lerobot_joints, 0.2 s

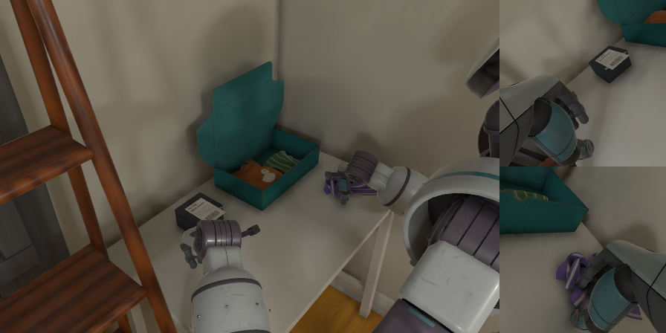R joints 19 22 -13 124 -17 -102 65, 553 -319 25, 4 -6 -100, 59 -80 7, 40, tips 21 28 153, 30 89 155, 6 88 154. L joints 29 53 -12 126 41 -72 26, 605 311 144, 5 -2 -100, -98 19 -5, 29, tips 21 -33 153, 30 -83 154, 6 -83 154. Torso joints 497. Base. Camera 7 776 999, 55 -60 -58, -74 -67 -1
{"right_j1.pos": 19.4, "right_j2.pos": 22.4, "right_j3.pos": -12.5, "right_j4.pos": 124.0, "right_j5.pos": -17.1, "right_j6.pos": -102.0, "right_j7.pos": 64.5, "right_grip.pos": 34, "right_thumb_x.pos": 21.1, "right_thumb_y.pos": 27.9, "right_thumb_z.pos": 152.9, "right_index_x.pos": 29.8, "right_index_y.pos": 88.5, "right_index_z.pos": 154.5, "right_middle_x.pos": 6.0, "right_middle_y.pos": 88.3, "right_middle_z.pos": 154.2, "left_j1.pos": 28.5, "left_j2.pos": 52.9, "left_j3.pos": -12.3, "left_j4.pos": 125.8, "left_j5.pos": 40.9, "left_j6.pos": -72.4, "left_j7.pos": 26.3, "left_grip.pos": 25, "left_thumb_x.pos": 21.1, "left_thumb_y.pos": -33.4, "left_thumb_z.pos": 152.9, "left_index_x.pos": 30.2, "left_index_y.pos": -83.2, "left_index_z.pos": 154.3, "left_middle_x.pos": 5.8, "left_middle_y.pos": -82.8, "left_middle_z.pos": 154.4, "t1.pos": 496.6, "forward.pos": 0.0, "left.pos": 0.0, "turn_left.pos": 0.0}

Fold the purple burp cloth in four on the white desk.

{"right_j1.pos": 19.3, "right_j2.pos": 22.6, "right_j3.pos": -12.8, "right_j4.pos": 123.6, "right_j5.pos": -16.9, "right_j6.pos": -101.5, "right_j7.pos": 65.1, "right_grip.pos": 34, "right_thumb_x.pos": 20.9, "right_thumb_y.pos": 27.8, "right_thumb_z.pos": 152.9, "right_index_x.pos": 29.7, "right_index_y.pos": 88.6, "right_index_z.pos": 154.5, "right_middle_x.pos": 6.0, "right_middle_y.pos": 88.1, "right_middle_z.pos": 154.1, "left_j1.pos": 28.5, "left_j2.pos": 52.9, "left_j3.pos": -12.4, "left_j4.pos": 125.7, "left_j5.pos": 40.8, "left_j6.pos": -72.4, "left_j7.pos": 26.2, "left_grip.pos": 25, "left_thumb_x.pos": 21.3, "left_thumb_y.pos": -33.9, "left_thumb_z.pos": 153.0, "left_index_x.pos": 30.1, "left_index_y.pos": -82.5, "left_index_z.pos": 154.2, "left_middle_x.pos": 5.8, "left_middle_y.pos": -82.0, "left_middle_z.pos": 154.4, "t1.pos": 496.7, "forward.pos": 0.0, "left.pos": 0.1, "turn_left.pos": 0.0}
